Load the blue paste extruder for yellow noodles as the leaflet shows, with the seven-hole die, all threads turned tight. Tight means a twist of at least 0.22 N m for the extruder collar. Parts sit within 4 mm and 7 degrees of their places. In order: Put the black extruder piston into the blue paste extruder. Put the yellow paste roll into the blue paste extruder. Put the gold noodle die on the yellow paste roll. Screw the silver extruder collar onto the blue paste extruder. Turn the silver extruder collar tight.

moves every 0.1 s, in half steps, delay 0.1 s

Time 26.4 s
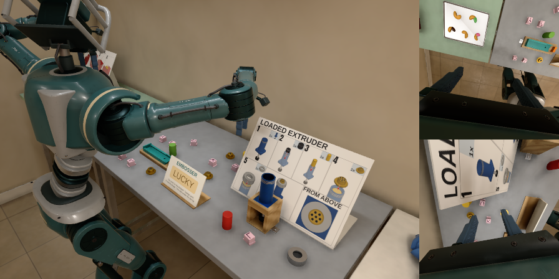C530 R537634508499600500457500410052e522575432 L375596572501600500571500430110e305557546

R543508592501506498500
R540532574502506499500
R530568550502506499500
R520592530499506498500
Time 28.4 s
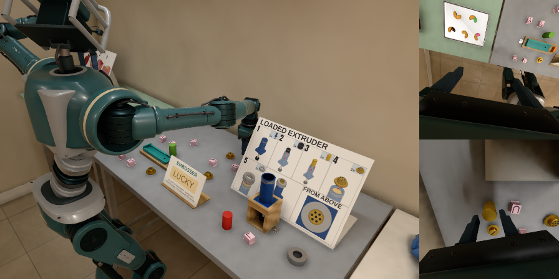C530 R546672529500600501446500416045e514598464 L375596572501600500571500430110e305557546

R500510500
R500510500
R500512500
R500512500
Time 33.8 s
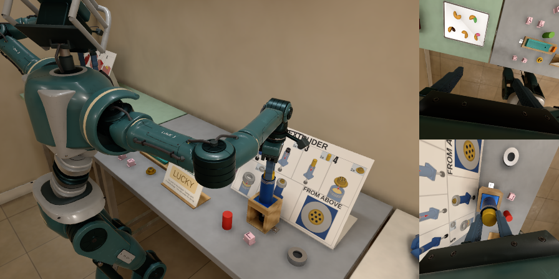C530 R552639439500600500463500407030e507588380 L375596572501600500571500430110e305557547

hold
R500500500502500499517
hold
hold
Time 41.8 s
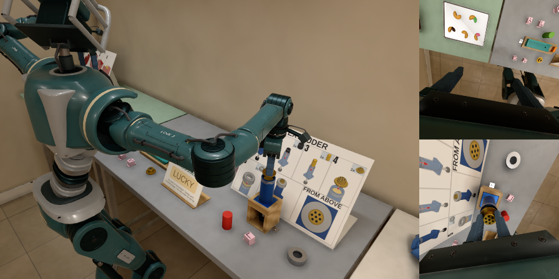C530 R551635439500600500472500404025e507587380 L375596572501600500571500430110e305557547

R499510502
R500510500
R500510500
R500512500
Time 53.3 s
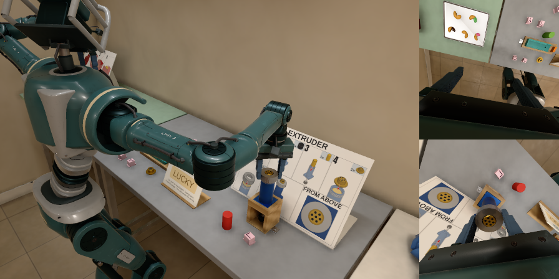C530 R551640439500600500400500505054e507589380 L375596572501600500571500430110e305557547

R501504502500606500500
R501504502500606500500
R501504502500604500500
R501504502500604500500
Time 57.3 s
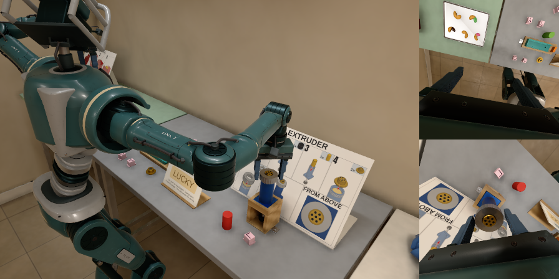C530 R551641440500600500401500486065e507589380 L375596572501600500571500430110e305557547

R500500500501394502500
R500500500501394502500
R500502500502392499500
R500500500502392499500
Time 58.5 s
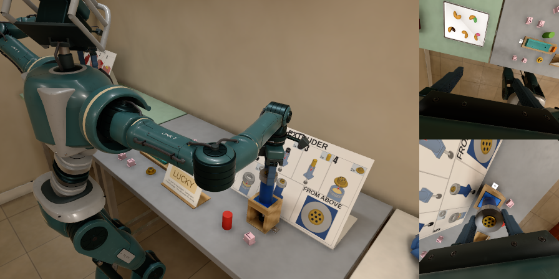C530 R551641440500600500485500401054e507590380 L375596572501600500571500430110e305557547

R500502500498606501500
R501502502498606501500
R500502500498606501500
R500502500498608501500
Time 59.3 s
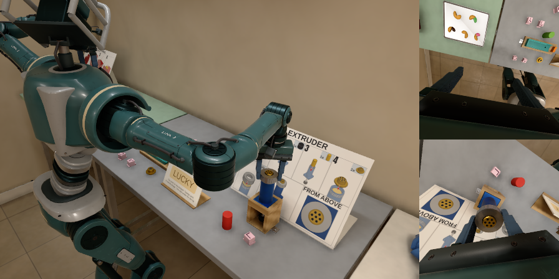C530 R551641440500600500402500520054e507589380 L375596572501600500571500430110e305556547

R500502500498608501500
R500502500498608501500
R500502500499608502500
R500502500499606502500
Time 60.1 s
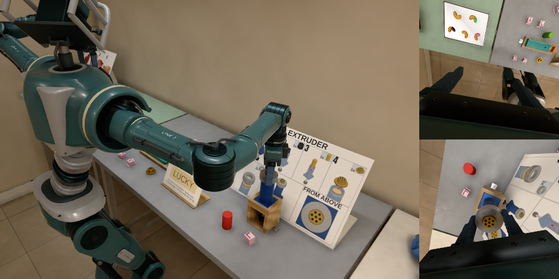C530 R551641440500600500525500597054e507590380 L375596572501600500571500430110e305556547

R502502499498606501500
R502502499498606501500
R500502500498608501500
R500502500498606501500e500492500 Le502500499
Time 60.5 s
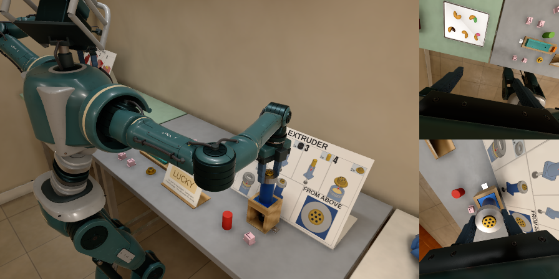C530 R551641440500600500588500548054e507590380 L375596572501600500571500430110e305556547

R499502498500602500500
R499502498498588501500
R500500500499558502500
R500500500499530502500
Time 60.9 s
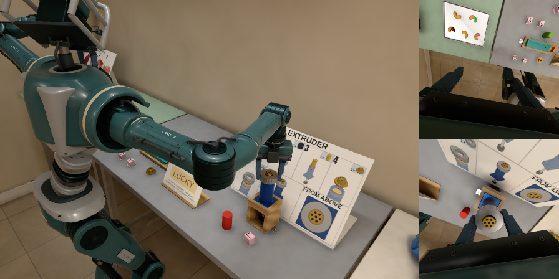C530 R551641440500600500599500483054e507589380 L375596572501600500571500430110e305556547

hold
hold
R499500498501494502511
R499500498501482502500
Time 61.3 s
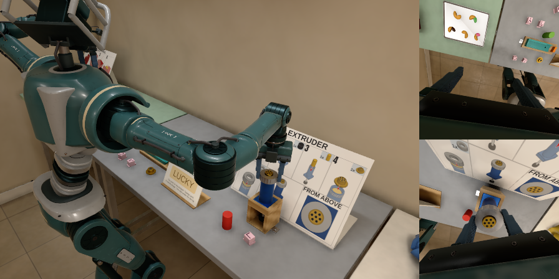C530 R551641440500600500597500475054e507589380 L375596572501600500571500430110e305556547

R500500500501446502500
R501500502500412500500
R501500502502398499500
R498500501502394499500
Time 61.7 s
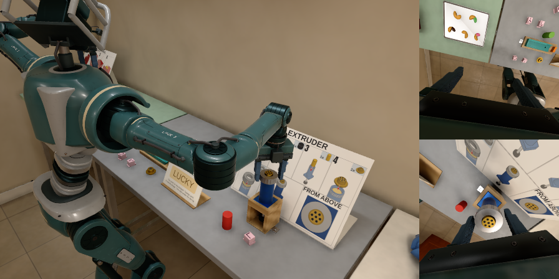C530 R551641440500600500597500523065e507589380 L375596572501600500571500430110e305556547

R499500498500392500500
R500500500500392500500
R500500500501394502500
R500500500502392501500
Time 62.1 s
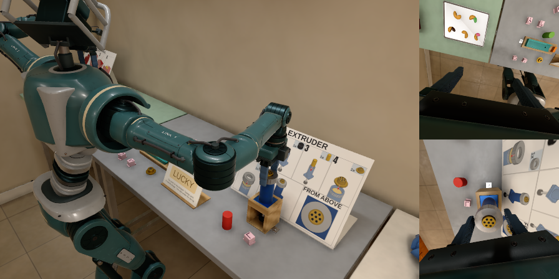C530 R551641440500600500559501581065e507589380 L375596572501600500571500430110e305556547

R500500500502392499500
R500500500502394499500
R500500500500394500500
R500500500500392500500
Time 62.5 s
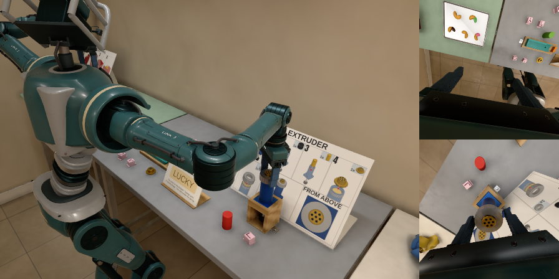C530 R551641440499600500472500596065e507589380 L375596572501600500571500430110e305556547

R501500502502392499500
R500500500502394501500
R500500500501394502500
R500500500500394500500
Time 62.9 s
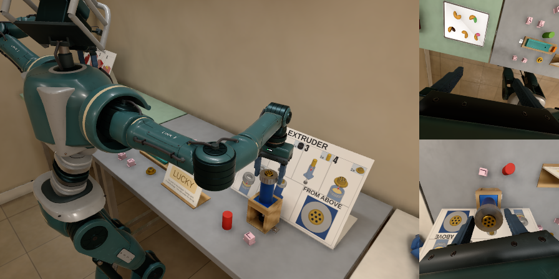C530 R551641440499600500411500545065e507589380 L375596572501600500571500430110e305556547

R500500500502392499500
R500500500502392499500
R500500500502392499500
R500500500501394502500
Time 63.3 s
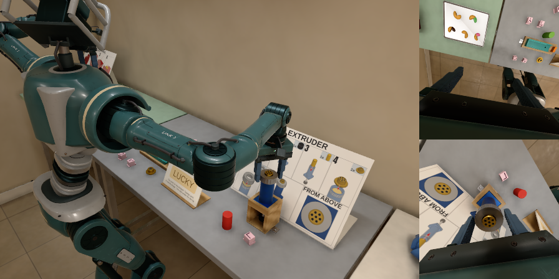C530 R551641440500600500406500466065e507589380 L375596572501600500571500430110e305556547

R500500500501394502500
R500500500502394499500
R500500500502392499500
R500500500500396500500
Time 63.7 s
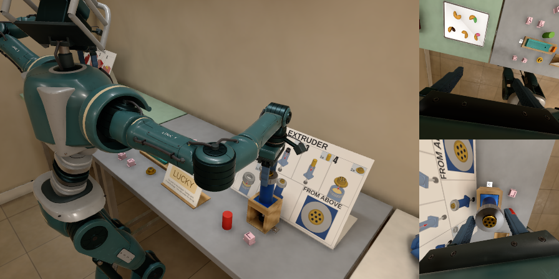C530 R551641440500600500460500408065e507589380 L375596572501600500571500430110e305556547

R500500500500420500500
R500500500500446500480
R500500500500478500500
R500500500500510500500
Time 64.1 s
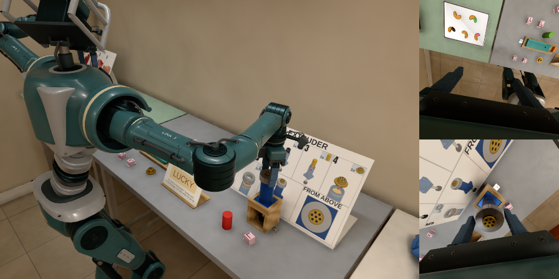C530 R551641440500600500512500401060e507590380 L375596572501600500571500430110e305556547

R500500500500552500500
R501500502500588500500
R500500500498604501500
R500500500498606501500e501494502 Le502500499
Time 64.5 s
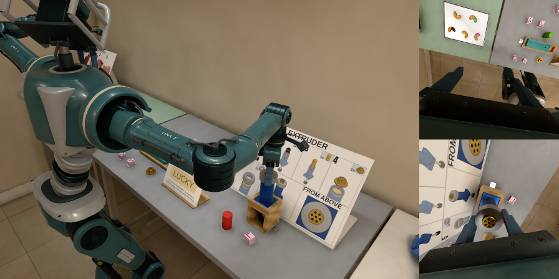C530 R551641440500600500466500406054e507590380 L375596572501600500571500430110e305556547

R500500500498608501500
R500500500498610499500
R500502500498608499500
R500502500498606501500
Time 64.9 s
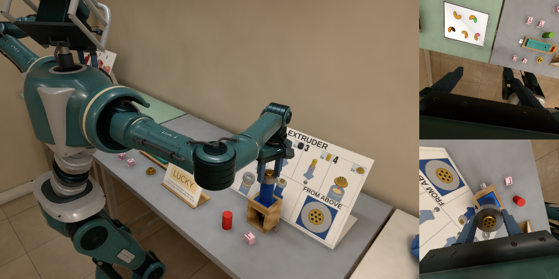C530 R551642440500600500408500460054e507589380 L375596572501600500571500430110e305556547

R500502500498606501500
R500502500498608501500
R500502500498608501500
R500502500498608501500
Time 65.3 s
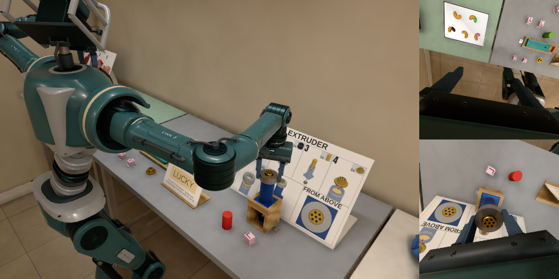C530 R551642440500600500408500539054e507589380 L375596572501600500571500430110e305556547

R500502500500608500500
R498502501500606500500
R500502500498606501500
R500500500499608502500
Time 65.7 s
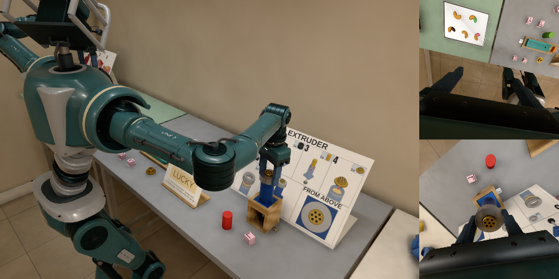C530 R551642440500600500465500594054e507589380 L375596572501600500571500430110e305556547

R500500500498608501500
R500502500500606500500
R500502500500606500500
R500500500498608501500
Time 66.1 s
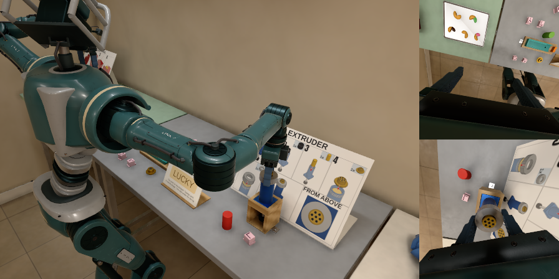C530 R551642440500600500544500590054e507589380 L375596572501600500571500430110e305556547

R500500500498606501500
R500502500498608501500
R500502500498608501500
R500502500498604501500
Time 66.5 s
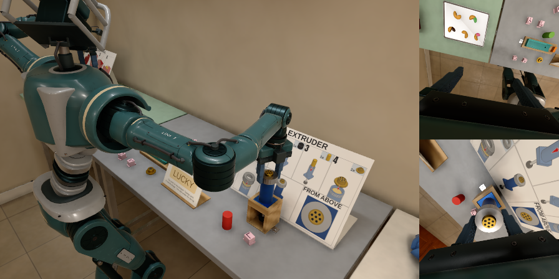C530 R551642440500600500596500529054e507589380 L375596572501600500571500430110e305556547

R500500500498582501500
R500500500498554501500
R500500500498528501500
hold
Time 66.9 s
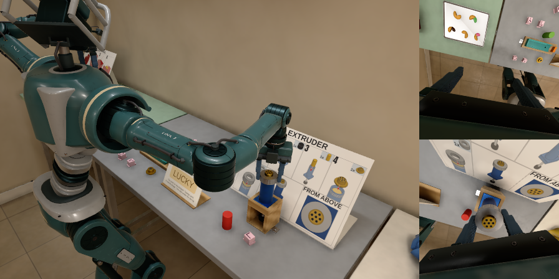C530 R551642440500600500597500476054e507590380 L375596572501600500571500430110e305556547

hold
R500500500501494502511
R500500500501482502500
R498500501500446500500
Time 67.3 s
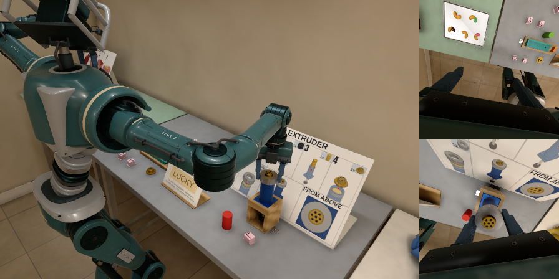C530 R551642440500600500598500478060e507590380 L375596572501600500571500430110e305556547

R500500500500410500500
R500500500500396500500
R500500500502394499500
R500500500502392501500
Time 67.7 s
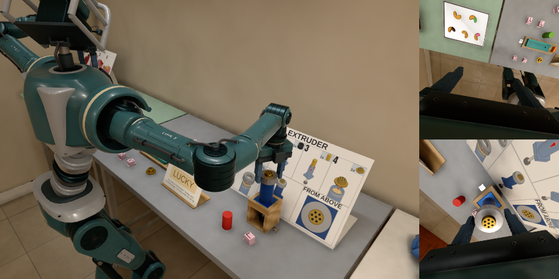C530 R551642440500600500591500542065e507590380 L375596572501600500571500430110e305556547

R500500500500392500500
R500500500500392500500
R500500500502394499500
R500500500502394501500
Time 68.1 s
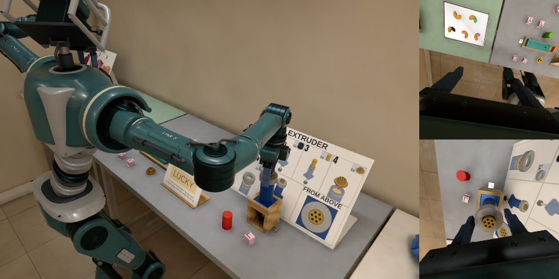C530 R551642440500600499531501595065e507590380 L375596572501600500571500430110e305556547

R500500500500394500500
R500502500500392500500
R500500500502392499500
R500500500502394501500
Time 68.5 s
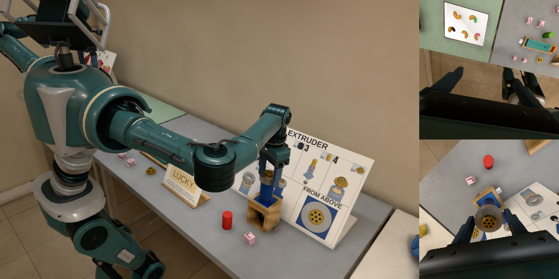C530 R551642440500600499452500588065e507590380 L375596572501600500571500430110e305556547

R500500500500392500500
R500500500500392500500
R500500500502392501500
R500500500502394501500
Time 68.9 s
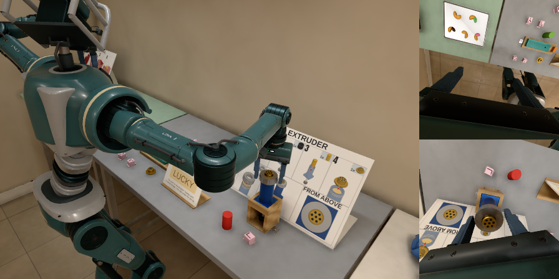C530 R551642440500600499403500525065e507590380 L375596572501600500571500430110e305556547

R500500500502394499500
R500500500500394500500
R500500500500392500500
R500500500502394499500
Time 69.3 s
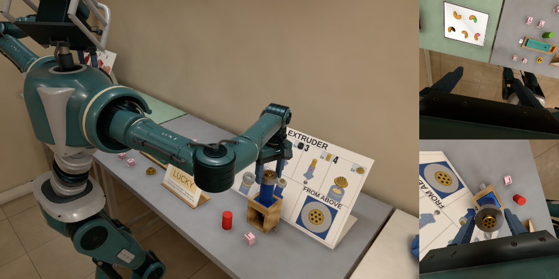C530 R551642440500600499415499447065e507590380 L375596572501600500571500430110e305556547

R500500500502396501500
R500500500501418502500
R500500500500446500480
hold
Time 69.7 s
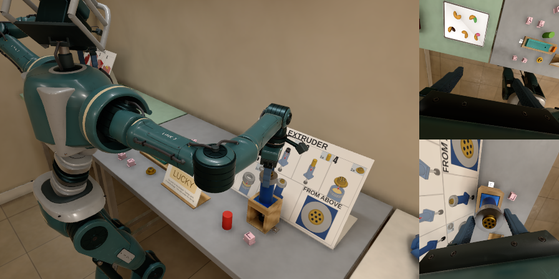C530 R551642440499600500467499406065e507591380 L375596572501600500571500430110e305556547

R500500500500510500500
R500500500500554500500
R500500500498590501500
R500500500498606501500
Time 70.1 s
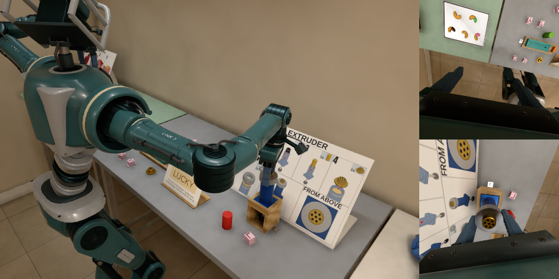C530 R551642440500600500448500414054e507590380 L375596572501600500571500430110e305556547

R500500500498608499500
R500500500498606499500
R500500500498608501500
R500500500498608501500
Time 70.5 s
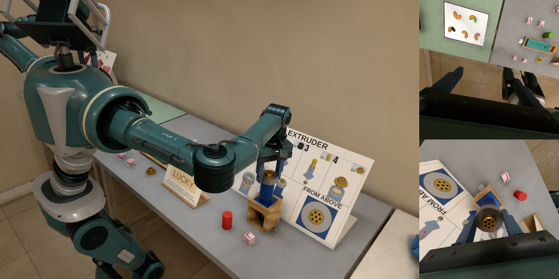C530 R551642440500600500402500479054e507591380 L375596572501600500571500430110e305556547

R500500500498608501500e501494498
R500500500498608501500
R500500500498608501500
R498502501498608501500
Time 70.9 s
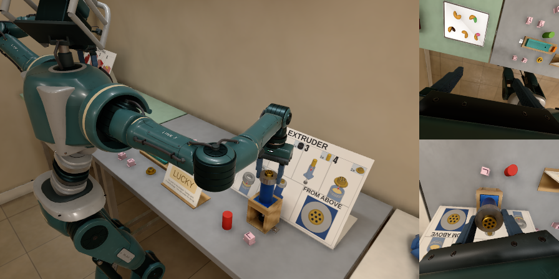C530 R552642440500600500418500557054e507590380 L375596572501600500571500430110e305556547

R498502501500608500500
R500500500500608500500
R500500500498608501500
R500500500498608501500
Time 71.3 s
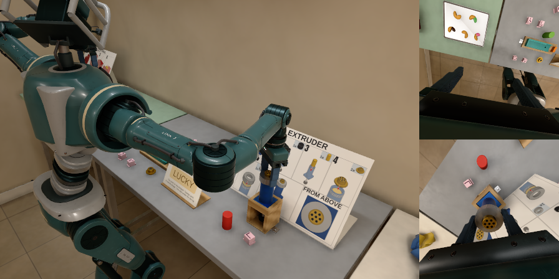C530 R551642440500600500485500599054e507590380 L375596572501600500571500430110e305556547

R500500500498604501500
R500500500498578501500
R500500500500552500500
R500500500500540500500
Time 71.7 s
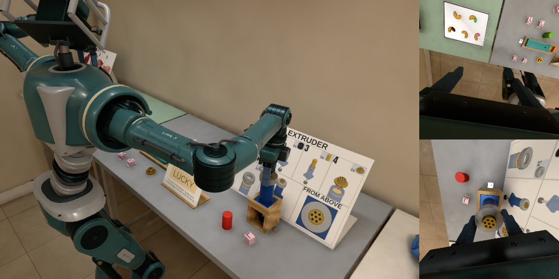C530 R551642440500600499549501587054e507590380 L375596572501600500571500430110e305556547

R500500500500490500500
hold
hold
hold
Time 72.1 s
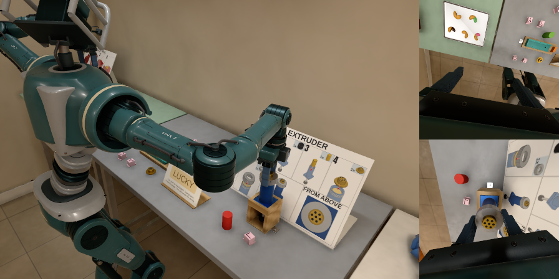C530 R551642440500600500550500587053e507590380 L375596572501600500571500430110e305556547

hold
R500500500500512500500
R500500500500528500500
R500500500500536500500
R501500502500538500500
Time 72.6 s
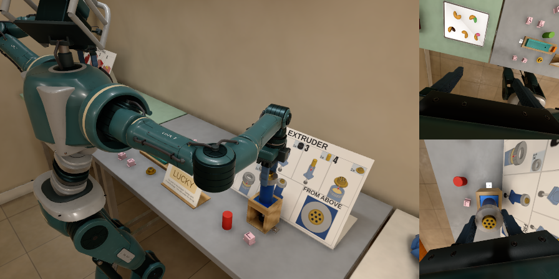C530 R551642440500600500558500581054e507590380 L375596572501600500571500430110e305556547

R502500499498528501500
R502500499498514501500
hold
hold
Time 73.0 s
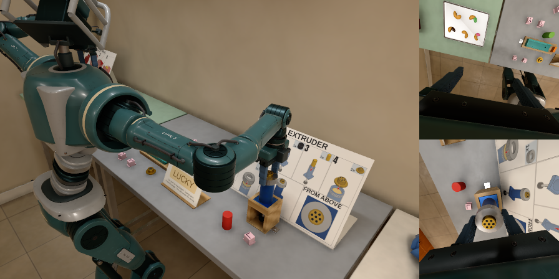C530 R551642440500600499569501572054e507590380 L375596572501600500571500430110e305556547

R502500499500504500515
hold
hold
hold
hold
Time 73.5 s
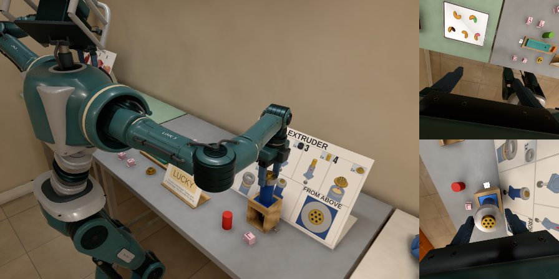C530 R552642439500600500570501571069e507590380 L375596572501600500571500430110e305556547

hold
R498492501500500500540
R498476501500500500540
R498452501500500500532
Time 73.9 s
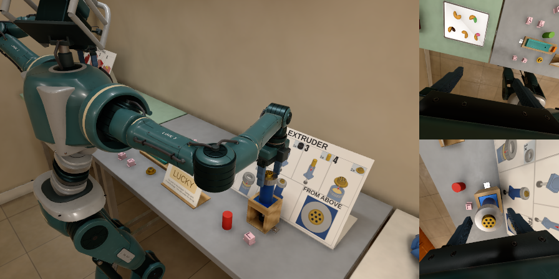C530 R551641440500600499570501571082e507590380 L375596572501600500571500430110e305556547

R494430500
R473424499
R441436495
R417456491
